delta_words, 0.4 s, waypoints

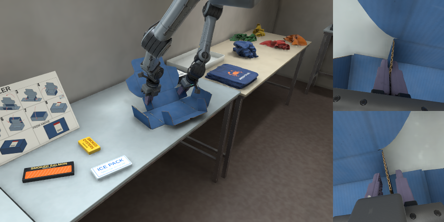R 132 754 1520, -33 85 42, 79 -1 62, 29. L -63 752 1368, -17 97 20, 77 0 63, 6. Base. Camera 818, 3 51 86, 100 -5 0

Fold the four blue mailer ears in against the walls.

R left 5 down 4 away 7 tipnear 1 close 29 L right 0 tipaway 0 close 6
